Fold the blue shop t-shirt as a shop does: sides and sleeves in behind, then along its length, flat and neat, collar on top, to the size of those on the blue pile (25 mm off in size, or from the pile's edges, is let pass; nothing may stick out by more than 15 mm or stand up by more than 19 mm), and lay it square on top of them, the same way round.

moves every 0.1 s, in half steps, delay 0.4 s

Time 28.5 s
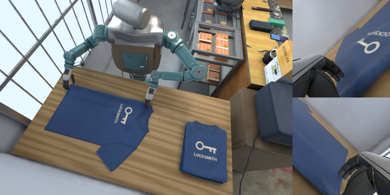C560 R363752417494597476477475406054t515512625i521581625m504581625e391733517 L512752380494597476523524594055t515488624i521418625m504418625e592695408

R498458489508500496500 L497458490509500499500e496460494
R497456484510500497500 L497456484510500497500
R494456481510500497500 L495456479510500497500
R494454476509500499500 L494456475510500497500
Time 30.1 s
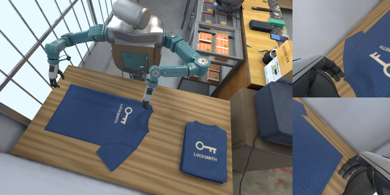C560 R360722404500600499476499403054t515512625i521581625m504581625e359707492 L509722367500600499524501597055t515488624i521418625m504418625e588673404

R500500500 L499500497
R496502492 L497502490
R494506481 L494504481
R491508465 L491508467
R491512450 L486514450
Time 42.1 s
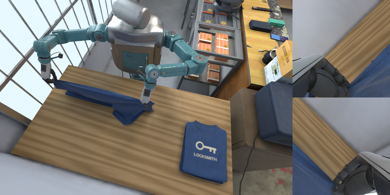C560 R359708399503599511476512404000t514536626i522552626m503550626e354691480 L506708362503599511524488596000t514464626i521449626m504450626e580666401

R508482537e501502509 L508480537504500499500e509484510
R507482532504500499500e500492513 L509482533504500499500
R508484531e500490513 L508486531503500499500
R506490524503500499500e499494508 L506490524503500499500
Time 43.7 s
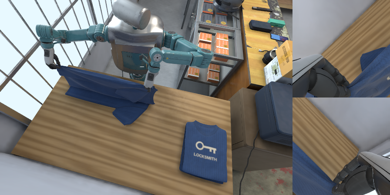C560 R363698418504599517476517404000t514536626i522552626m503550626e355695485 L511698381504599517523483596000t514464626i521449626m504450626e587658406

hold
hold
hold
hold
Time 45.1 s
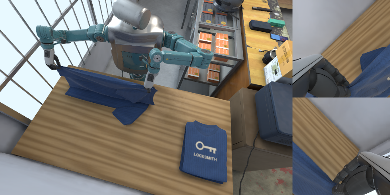C560 R363699418504599517476517404000t514536626i522552626m503550626e355695485 L510699380504599517523483596000t514464626i521449626m504450626e587659406

R495518483 L496518482
R495518479 L495516479
R494516475 L494516475
R492516469 L494518470
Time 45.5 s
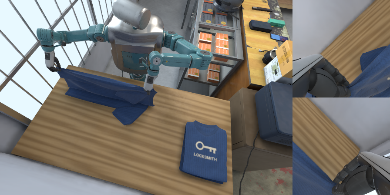C560 R363703416504599517476517404000t514536626i522552626m503550626e355697485 L510703378504598517523483596000t514464626i521449626m504450626e586660405

R491516467 L493518468
R491518467 L491518467
R491520465 L491520467
R491522465 L491522465
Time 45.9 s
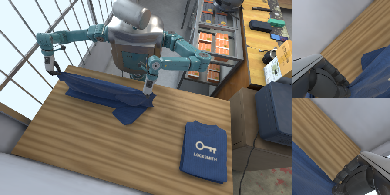C560 R362706411504598517476517404000t514536626i522552626m503550626e355696485 L509706373504598517523483596000t514464626i521449626m504450626e585663404

R493526468 L493526466
R492530469 L495530468e488512491
R491534471 L494534470e488508493
R492534469 L493534472e486512493
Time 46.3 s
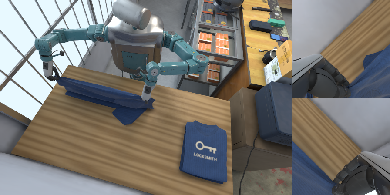C560 R360711404504598517476518404000t514536626i522552626m503550626e354691483 L507711366504598517523483596000t514464626i521449626m504450626e582665402

R493536472 L493536472
R493540472 L493540472
R493540472 L493542472
R493540472 L493540472
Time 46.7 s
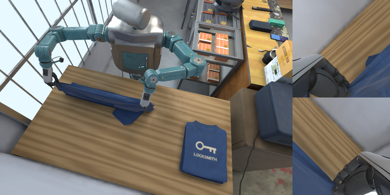C560 R358717397504598517476518404000t514536626i522552626m503550626e353686482 L505717359504598517523482596000t514464626i521449626m504450626e579668400

R493538472500500500500e504456472 L493538472500500500500
R494536470e507456464 L494536470
R493536468500500500500e509462458 L492536469
R492534469501500498500 L492534469502500501500
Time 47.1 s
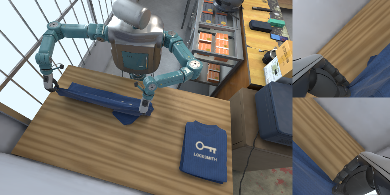C560 R357726391504598517476518404000t514536626i522552626m503550626e353677479 L504726353504598517523482596000t514464626i521449626m504450626e576673398

R492532469 L494534470
R492532469502500501500 L494532470501500498500
R492532469 L492530469
R492530469 L492530469500500500500
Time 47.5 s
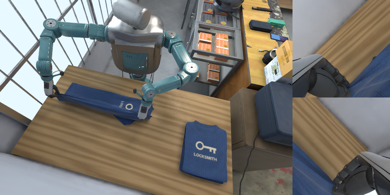C560 R355734384504598518476518405000t514536626i522552626m503550626e355667471 L502734347504598518523482596000t514464626i521449626m504450626e572677396

R494530470 L494530470502500501500
R494528470500500500500 L494528470
R493526472 L493526472
R493524472501500498500 L493524472500500500500
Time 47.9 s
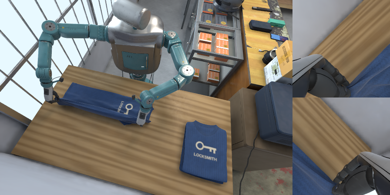C560 R353741378504598519476520405000t514536626i522552626m503550626e357663461 L501741340505598519523481595000t514464626i521449626m504450626e566681394

R493522474 L493522472
R493520474 L493520472
R493518474 L493518474
R494516475 L494516476
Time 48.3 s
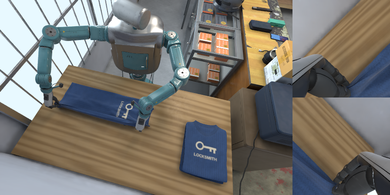C560 R352747372505598520476520405000t514536626i522552626m503550626e360664452 L499747334505598520523480595000t514464626i521449626m504450626e561685393

R496514477 L493514478
R495512479 L495512479
R496510482 L494510481
R497510484 L495510483
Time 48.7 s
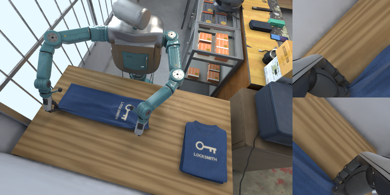C560 R351751366505598520477521405000t514536626i522552626m503550626e363667444 L498751328505598520523479595000t514464626i521449626m504450626e554688393

R498508487 L497508486
R498506489 L497506490
R496504492 L498504493
L499502496
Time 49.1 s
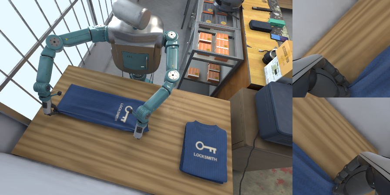C560 R350753362505598520476521405000t514536626i522552626m503550626e365671439 L496753324505598520523479595000t514464626i521449626m504450626e547690393

R499500497
hold
hold
hold
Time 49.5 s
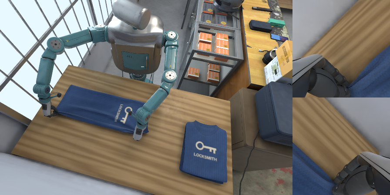C560 R349755359505598520476521405000t514536626i522552626m503550626e367673437 L496755322505598520523479595000t514464626i521449626m504450626e543691393

hold
L499500497i496529484
R501500498t504532485i498484492m502494495 Lt504468485i498518491m500506495
R499500496t501503497i499508500m501514500 L499502497t501497497i500494499m499486500
R499500496t500478500i499528501m501524500 L499500496t501520499i500478500m500475500
R498500495t500472500i499524500m501528500 L498500495t501526500i500475500m500472500
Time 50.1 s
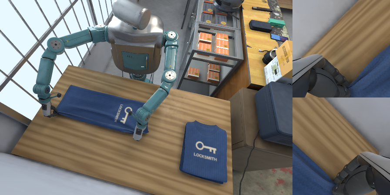C560 R349755359505598520476521405000t514536626i522552626m503550626e367673436 L496755322505598520523480595000t514464626i521449626m504450626e542691393

Rt500475500i500522499m501520499 L498498495t500525500i499474499m501480499
R499498496t500490499i500509499m500509499 L499496496t500511499i500487499m500491499
R499494496t500498499i500503499 L499494496t500503500i500495500
R499492496 L499494497t500499500
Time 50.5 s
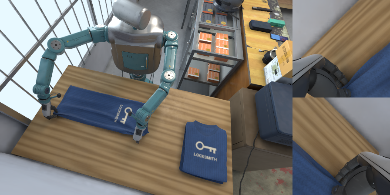C560 R349754358505598520476521405026t515528625i521569627m504568626e367673436 L496755321505598520523479595023t515472625i521436626m504432626e541692394

R499490497 L499490497t500499500i500501500
R500484500499500502500 L500482500
R501474504497500501500 L501476503498500499500
R502462507496500501500 L502466505496500501500e532474495
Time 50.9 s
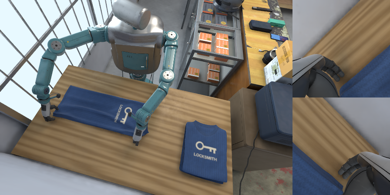C560 R349754358505598520477521405055t515512624i521581625m504582625e368673435 L496754320505598520523479595056t515489624i521418626m504418625e539691394

R502454511496500501500 L503458510495500502500
R505448515495500502500 L503448514495500502500
R510444521495500502500 L503446520495500502500
R513440528493500502500e485456548 L505442527493500502500
